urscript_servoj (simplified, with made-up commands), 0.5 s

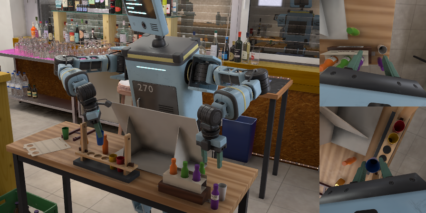R joints 109 31 -104 99 106 -70 -60, 438 -86 160, -16 22 -96, 83 56 -1, 36. L joints 123 68 -122 94 -83 84 11, 430 468 153, -15 5 -99, 21 98 2, 58. Torso joints 485. Base. Camera 1643 918 791, -83 -47 -31, -50 87 1
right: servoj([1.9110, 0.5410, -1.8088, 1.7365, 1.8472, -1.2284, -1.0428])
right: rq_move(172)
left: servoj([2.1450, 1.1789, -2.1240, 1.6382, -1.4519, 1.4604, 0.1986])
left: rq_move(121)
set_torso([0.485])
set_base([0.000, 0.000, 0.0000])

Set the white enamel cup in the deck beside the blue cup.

right: servoj([1.8457, 0.3562, -1.8073, 1.5141, 1.8339, -1.1854, -0.9952])
right: rq_move(255)
left: servoj([2.0210, 1.1895, -2.1477, 1.4704, -1.4260, 1.3283, 0.1968])
set_base([0.000, 0.000, 0.0004])
